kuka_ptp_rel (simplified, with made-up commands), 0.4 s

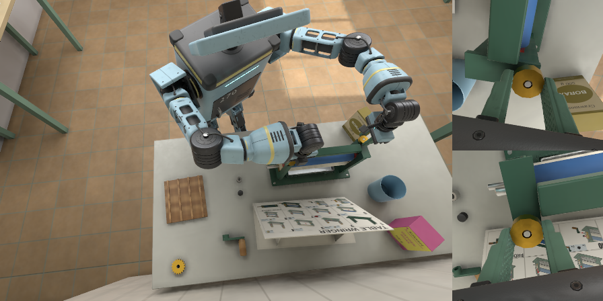R joints 125 14 -102 81 -69 87 92, 492 -38 1136, 1 0 -100, 46 89 0, 32. L joints 117 29 -95 60 -81 97 -92, 599 259 1137, 0 1 -100, -84 55 0, 32. Torso joints 494. Base. Camera 577 -403 1962, -31 21 -93, 60 80 -2

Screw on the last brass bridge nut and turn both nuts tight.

R: PTP_REL {A1 3.21, A2 -0.83, A3 -3.86, A4 0.02, A5 3.34, A6 -2.33, A7 26.58}
R: GRIP(24.3)
L: PTP_REL {A1 0.79, A2 0.25, A3 -0.57, A4 0.33, A5 0.51, A6 -0.27, A7 -26.81}
L: GRIP(24.4)
SET_torso({t1 -1.6})
